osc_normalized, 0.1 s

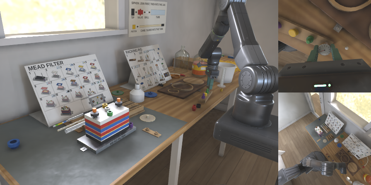R 398 -391 54, 0 0 -100, 63 -77 0, 36. Base. Camera -84 972 522, 58 -73 -36, -78 -63 3

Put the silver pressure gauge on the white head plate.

[-0.001, -0.001, 0.043, 0.000, 0.000, 0.000, 0.57, 0.000, 0.000, 0.000]
